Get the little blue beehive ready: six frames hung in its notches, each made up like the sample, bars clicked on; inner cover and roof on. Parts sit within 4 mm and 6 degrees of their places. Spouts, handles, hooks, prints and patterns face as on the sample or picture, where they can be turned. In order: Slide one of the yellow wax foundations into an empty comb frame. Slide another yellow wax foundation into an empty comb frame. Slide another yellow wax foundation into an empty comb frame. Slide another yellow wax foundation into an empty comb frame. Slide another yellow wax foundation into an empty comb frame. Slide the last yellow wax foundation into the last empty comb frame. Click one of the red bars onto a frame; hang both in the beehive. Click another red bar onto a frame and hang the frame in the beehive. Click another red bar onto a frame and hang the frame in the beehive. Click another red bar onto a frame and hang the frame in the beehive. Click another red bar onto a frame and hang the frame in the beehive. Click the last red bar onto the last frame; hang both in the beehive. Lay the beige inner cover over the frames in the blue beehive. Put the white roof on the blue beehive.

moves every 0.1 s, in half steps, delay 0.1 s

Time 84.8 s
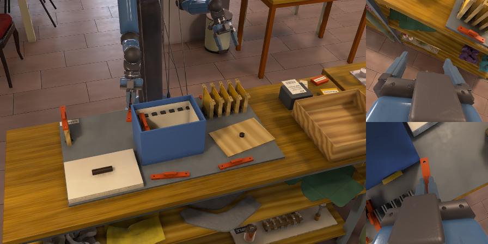C540 R452774596496585447400497502011e441748703 L570767717534577445415500447094e510745814

R589480552500486498500
R593482544500486498500
R597480536498488498500
R599482528498488498500
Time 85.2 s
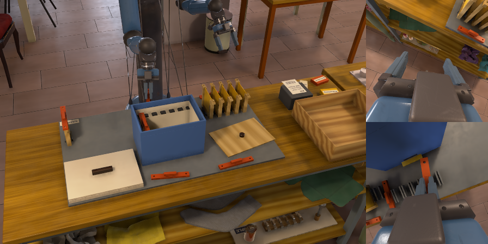C540 R471769608503585447400498492011e444750709 L570767717534577445415500447094e510745814

R600480520498488498500
R602480514498488498500
R602482510498488498500
R602482506496488498500
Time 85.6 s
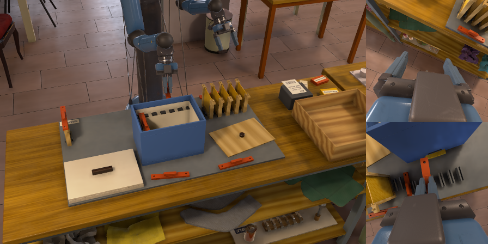C540 R494765613508584446401499483011e450749707 L570767717534577445415500447094e510745814

R602482502496490498500
R602482500496490498500
R598484500498490498500
R578486500498492498500
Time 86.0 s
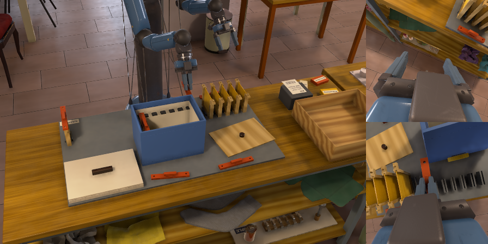C540 R517761614513582444403499475011e460745702 L570767717534577445415500447094e510745814

R554490499498494498500
R528494501
hold
hold
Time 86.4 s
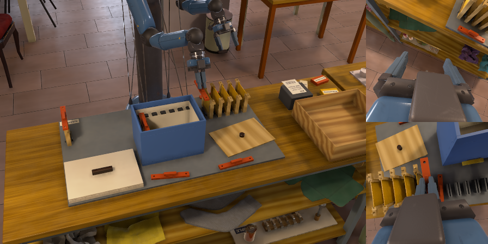C540 R529759614517581444404500471011e467742698 L570767717534577445415500447094e510745814

hold
hold
hold
hold
R518500506
